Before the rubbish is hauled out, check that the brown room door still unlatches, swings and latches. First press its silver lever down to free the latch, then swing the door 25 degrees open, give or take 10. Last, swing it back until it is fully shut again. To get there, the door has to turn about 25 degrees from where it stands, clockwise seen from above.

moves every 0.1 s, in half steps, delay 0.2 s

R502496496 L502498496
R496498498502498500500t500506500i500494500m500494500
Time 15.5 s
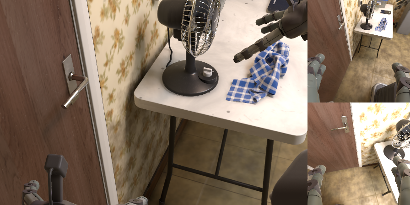C541 R548629452434564538551502586126t500425646i512574647m488574647e652657414 L470617339507561579599503489126t500575645i512426647m488426647e448664253

R488502499504496498500t500512500i500489500m500489500
R472508499506490496500i500489500m500489500
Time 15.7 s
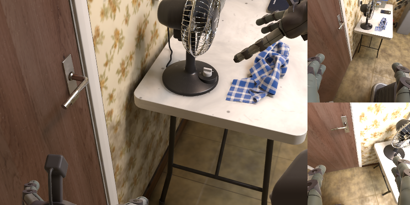C541 R547629452433564538550501586126t500426646i512572647m488572647e652657414 L470617339507561579599503489126t500575645i512426647m488426647e448664253

R458512500510486494500t500510499i500490499m500490499
R442518503514480493500t500507500i500489500m500489500
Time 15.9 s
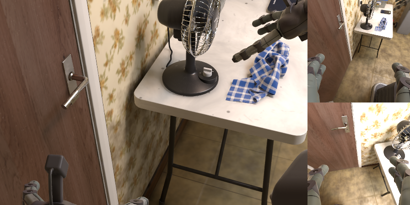C541 R545630452433565537548499588112t500435646i512564647m488564647e651656415 L470617339507561579599503489126t500575645i512426647m488426647e448664253

R428524504518476491500t500506500i500489500m500489500
R418526506519472489500t500505500i500488500m500488500
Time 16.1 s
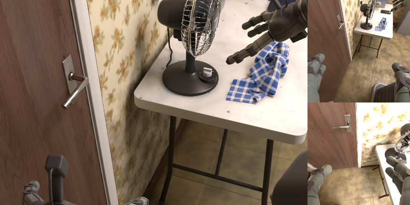C541 R541631452433565536544495590104t500439646i512560647m488560647e650655417 L470617339507561579599503489126t500575645i512426647m488426647e448664253

R414526506519470487500t500506500i500489500m500489500e449484559 L502496498
R412526504519470489500t500507500i500489500m500489500
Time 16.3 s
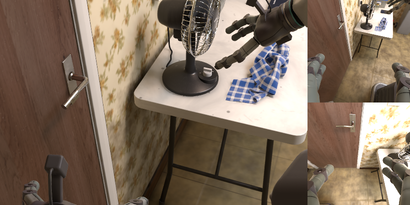C541 R532634453432565534535488593094t500442646i512553647m488553647e647653420 L470617339507561579599503489126t500575645i512426647m488426647e448664253

R412524504519470489500t500508500i500488500m500488500
R414524504521470489500t500509500i500488500m500488500
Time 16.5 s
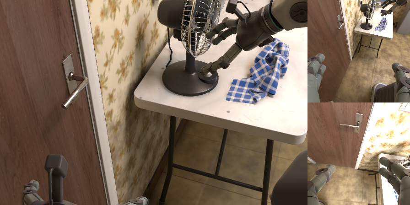C541 R520638454431566530520478595081t500447646i512545647m488545647e639651429 L470617339507561579599503489126t500575645i512426647m488426647e448664253

R412524504521470489500t500509500i500488500m500488500
R412524504519472489500t500509500i500495500m500495500
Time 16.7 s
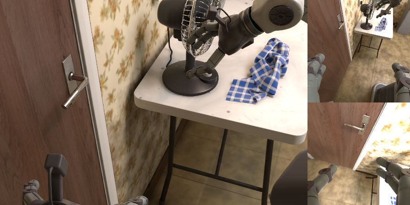C541 R511641455431567527508470595069t500452646i512538647m488538647e633648434 L470617339507561579599503489126t500575645i512426647m488426647e448664253

R414524504519472489500t500509500i500495500m500495500
R412524504521470489500t500511500i500497500m500497500
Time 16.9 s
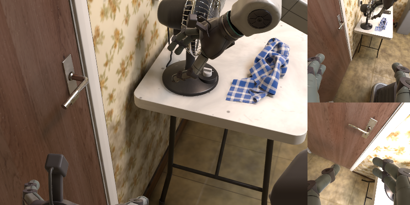C541 R502644455431569524497464593058t500457646i512532647m488532647e626647439 L470617339507561579599503489126t500575645i512426647m488426647e448664253

R412524504521470489500t500501500i500498500m500498500
R412526504521470489500t500507499i500492499m500492499
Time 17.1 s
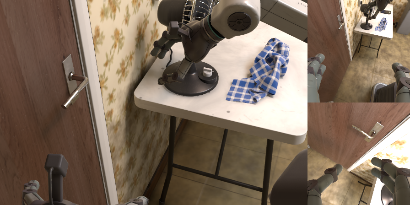C541 R492647456432570522485457589051t500463646i512531647m488531647e617646444 L470617339507561579599503489126t500575645i512426647m488426647e448664253

R412526504521470489500t500503500i500499500m500499500
R414526504519472489500t500505500
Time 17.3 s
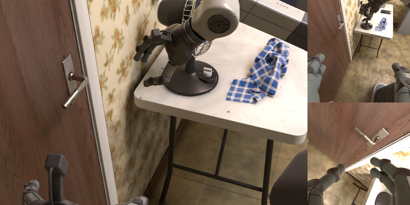C541 R482650457433571520473452583048t500464646i512529647m488529647e608646447 L470617339507561579599503489126t500575645i512426647m488426647e448664253

R414526504519472489500t500505499i500499499m500499499 L502498496
R414530506519472489500t500502500i500501500m500501500e413500514
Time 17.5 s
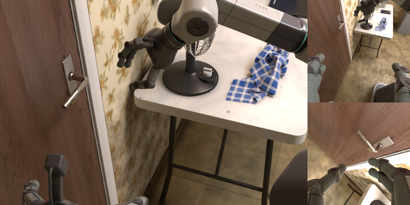C541 R473653458434573518462447576043t500468646i512528647m488528647e599647450 L470617339507561579599503489126t500575645i512426647m488426647e448664253

R416532506521470489500i500501500m500501500
R418530506521470489500
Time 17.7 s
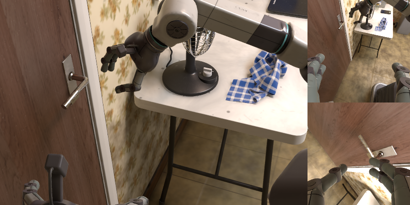C541 R464657458435575515452444568040t500470645i512527646m488527646e590647451 L470617339507561579599503489126t500575645i512426647m488426647e448664253

R422534504519472489500
R434534505518476491500
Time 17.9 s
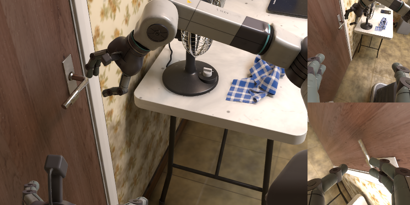C541 R455661459437576514442442557042t500470646i512528647m488528647e581647452 L470617339507561579599503489126t500575645i512426647m488426647e447664254

R446532505516480493500
R462526504512484495500
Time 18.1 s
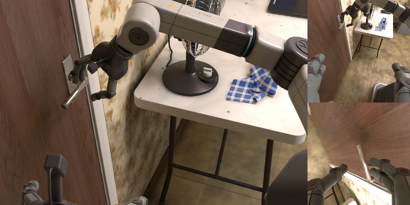C541 R447665460439578513435441548042t500470646i512529647m488529647e573647452 L470617339507561579599503489126t500575645i512426647m488426647e447664254

R476518499508490496500
R488510499504494498500
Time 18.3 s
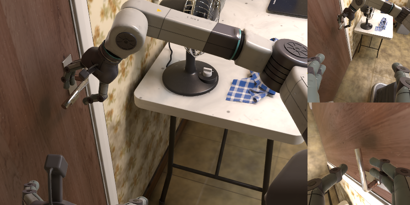C541 R442669461440579513431440541042t500470646i512529647m488529647e569648451 L470617339507561579599503489126t500575645i512426647m488426647e447664254

hold
hold
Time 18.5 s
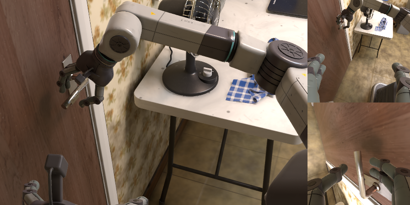C541 R441670461440579513429441539042t500470646i512529647m488529647e568648451 L470617339507561579599503489126t500575645i512426647m488426647e447664254

hold
hold
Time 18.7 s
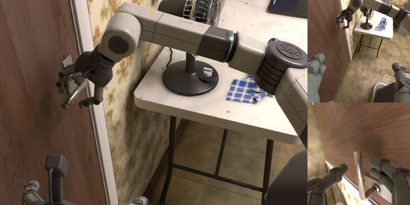C541 R441670461440579512429441538042t500470646i512529647m488529647e567648451 L470617339507561579599503489126t500575645i512426647m488426647e447664254

hold
hold
R502492494
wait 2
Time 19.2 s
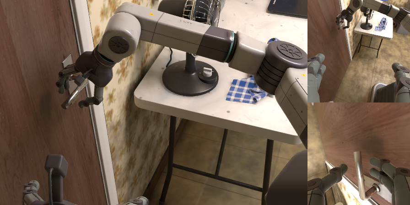C541 R441670461440579512429441538042t500470646i512529647m488529647e567648451 L470617339507561579599503489126t500575645i512426647m488426647e447664254

hold
R498502500t500505500i500496500m500496500
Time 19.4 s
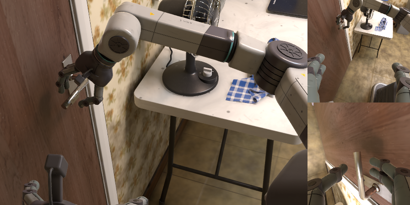C541 R441670461440579512429440538042t500470646i512529647m488529647e567648451 L470617339507561579599503489126t500575645i512426647m488426647e447664254

R494508502i500495500m500495500
R488520505t500505500i500495500m500495500
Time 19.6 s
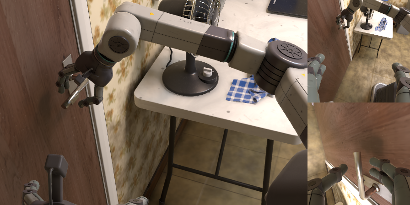C541 R441670461440579512429440538041t500470646i512528647m488528647e567648451 L470617339507561579599503489126t500575645i512426647m488426647e447664254

R482528505502502500500t500505500i500495500m500495500
R480532505t500505500i500495500m500495500
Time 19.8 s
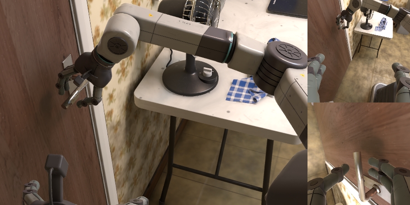C541 R439672462440579512429441538034t500474646i512525647m488525647e566649451 L470617339507561579599503489126t500575645i512426647m488426647e447664254

R482534501t500505500i500495500m500495500
R484536499t500505500i500495500m500495500
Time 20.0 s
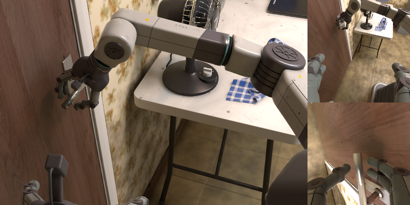C541 R437676462440579513429440538028t500477646i512522647m488522647e564650450 L470617339507561579599503489126t500575645i512426647m488426647e447664254

R486536499t500505500i500495500m500495500
R486538499t500505500i500495500m500495500
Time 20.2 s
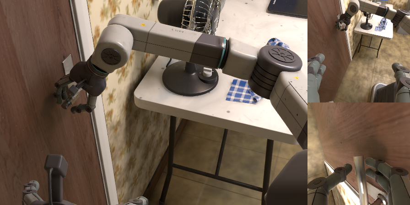C541 R435680463440579513429440538023t500480646i512519647m488519647e563651450 L470617339507561579599503489126t500575645i512426647m488426647e447664254

R484538499t500505500i500495500m500495500
R484536501504500498500t500505500i500495500m500495500
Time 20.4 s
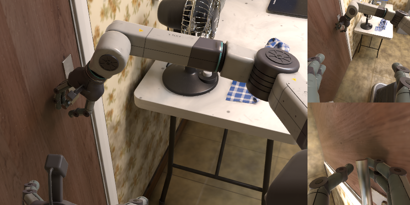C541 R433685463440579513429440538017t500483646i512516647m488516647e562653450 L470617339507561579599503489126t500575645i512426647m488426647e447664254

R488538505510500496500t500505500i500495500m500495500
R497534510518500493500t500505500i500495500m500495500
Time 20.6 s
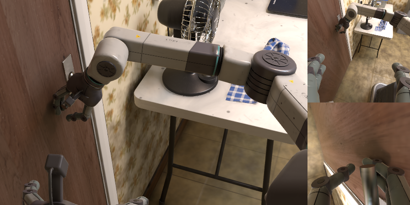C541 R431689463441579514429441538011t500486646i512514647m488514647e560654449 L470617339507561579599503489126t500575645i512426647m488426647e447664254

R505532514522500493500t500505500i500495500m500501500
R509536520526500491500t500505500i500495500m500502500
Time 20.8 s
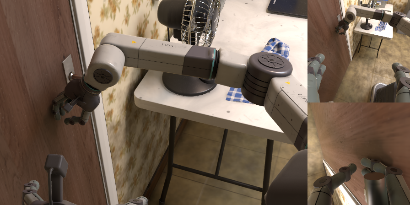C541 R431693465443580519428440534005t500489646i512510647m488511647e558654449 L470617339507561579599503489126t500575645i512426647m488426647e447664254

R513536525527500489500t500505500i500495500
R513532527525500489500t500502499i500498499m500498500
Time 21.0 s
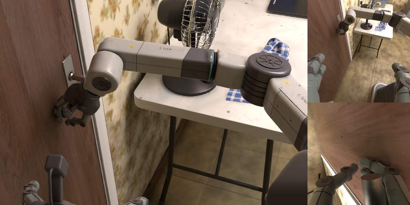C541 R431697467446580526425440529000t500492646i512508647m488510646e558654449 L470617339507561579599503489126t500575645i512426647m488426647e447664254

R515528525522502491500t500508496i500494497m500492498
R525520513514504495500t500514491i500489494m500487495
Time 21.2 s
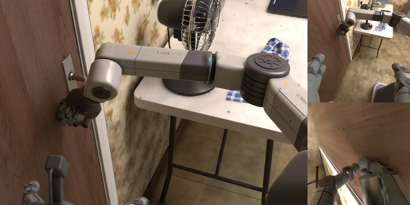C541 R433700469449579533423441523000t500494645i512506647m488510646e557654448 L470617339507561579599503489126t500575645i512426647m488426647e447664254

R538508496506506498500t500518488i500486492m500484492
R553502481502508500500t500514492i500489494m500489495
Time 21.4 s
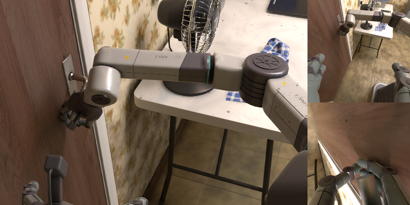C541 R433702471451579538422441520000t500496644i512505646m488507645e557654448 L470617339507561579599503489126t500575645i512426647m488426647e447664254

R565500471500512502500t500508496i500493497m500493498
R578500460500514502500t500501500i500499500m500499500
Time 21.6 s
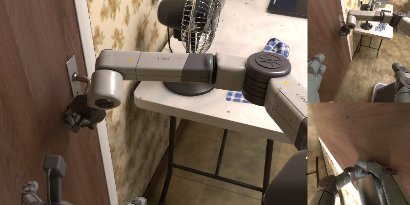C541 R439703469453578541422442522000t500499642i512503644m488504644e561654450 L470617339507561579599503489126t500575645i512426647m488426647e447664254

R588500452498516502500t500496502i500502502m500503502e561490509
R593500443498518502500i500502501
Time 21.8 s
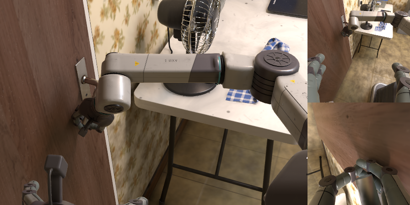C541 R446703466455578543423442525000t500498643i512504645m488505645e567653451 L470617339507561579599503489126t500575645i512426647m488426647e447664254

R595498437500520502500
R593500433498520502500
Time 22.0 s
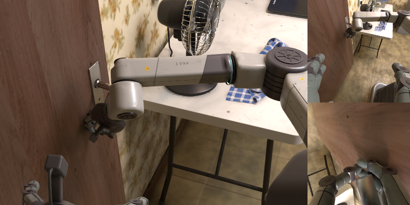C541 R455703460458578546425441530000t500496644i512505646m488506646e573652451 L470617339507561579599503489126t500575645i512426647m488426647e448664253

R591500431498520502500m500499500
R587500430498520500500t500507496i500494497m500494497
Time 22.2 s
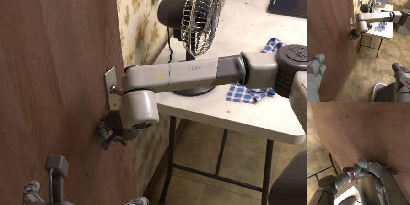C541 R465703453461578549427441535000t500495644i512505646m488506646e578652452 L470617339507561579599503489126t500575645i512426647m488426647e448664253

R583500428500520500500t500516492i500487494m500488494
R573500432500518500500t500517490i500486493m500487493
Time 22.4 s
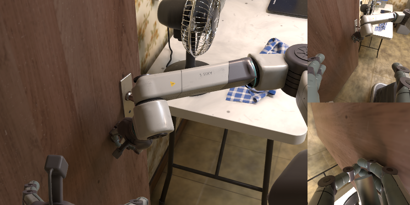C541 R474703446464578551430441541000t500496644i512505646m488505646e582652452 L470617339507561579599503489126t500575645i512426647m488426647e448664253

R563500439500514500500t500509496i500492497m500493497
R550498449500512502500t500502499i500498499m500499500
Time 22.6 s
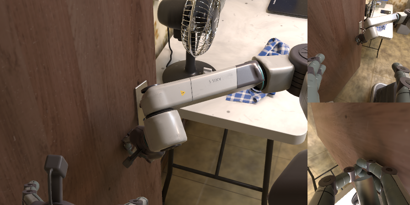C541 R482703439468578554433441545000t500498643i512503645m488503644e584652452 L470617339507561579599503489126t500575645i512426647m488426647e448664253

R540498460498510502500t500497501i500502501m500504501
R529500473498508500500t500497501i500502501m500504501
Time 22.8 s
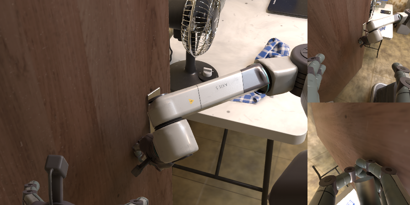C541 R487703433470578555435441548000t500498643i512503645m488503645e584652452 L470617339507561579599503489126t500575645i512426647m488426647e448664253

R519500483
R510498492500502502500
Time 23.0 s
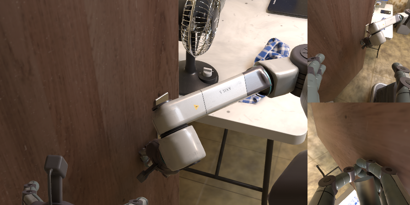C541 R490703430472578556436442550000t500495644i512504645m488504645e583652452 L470617339507561579599503489126t500575645i512426647m488426647e448664253

R506498496
hold
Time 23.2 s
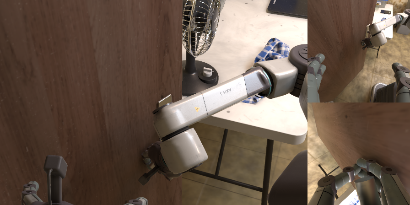C541 R491703429473578556436442551000t500495644i512504646m488504645e583652452 L470617339507561579599503489126t500575645i512426647m488426647e448664253

hold
R498500506
R491500516500496504500
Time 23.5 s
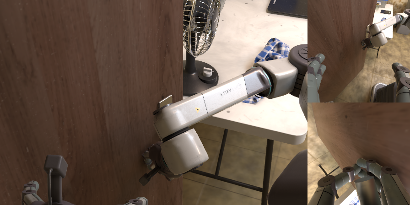C541 R491703429473578556437442551000t500495644i512504646m488504645e583652452 L470617339507561579599503489126t500575645i512426647m488426647e448664253

R481500527500494504500
R472500537500492504500i500501500
